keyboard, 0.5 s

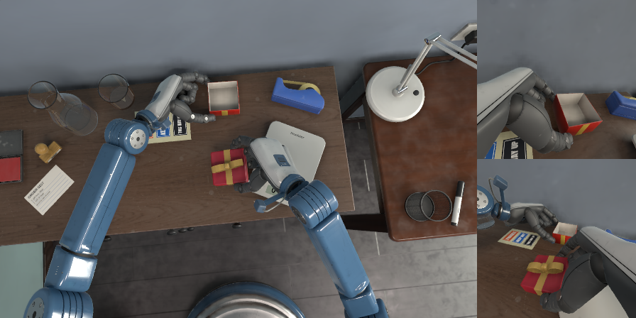R -2 1004 144, -55 83 -5, -10 0 100, 59, tips 21 14 177, 22 124 178, 9 64 89, -14 60 80, -31 60 72. L -88 1043 345, 75 66 6, 8 0 -100, 54, tips 22 -16 177, 22 -119 178, 9 -63 89, -14 -61 79, -31 -59 72. Camera 1069, 0 99 16, 100 0 0

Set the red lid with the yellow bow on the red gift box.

R> a5 r39 w94 i2 e1 j3 x15 L> x15
